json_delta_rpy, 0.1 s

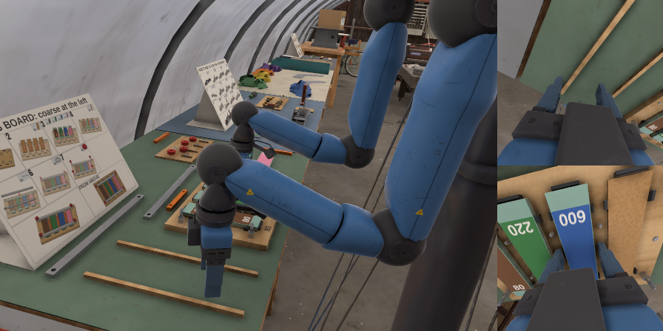R 399 -228 34, 0 0 -100, -17 -99 0, 66. L 410 215 64, 1 0 -100, 26 -97 0, 66. Base. Camera 341 789 530, 3 -92 -38, -99 -7 9

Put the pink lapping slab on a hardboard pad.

{"right": {"position": {"x": -0.3, "y": -1.4, "z": 7.0}, "rotation": {"roll": -0.1, "pitch": 0.1, "yaw": -0.5}, "grip": 0.75}}
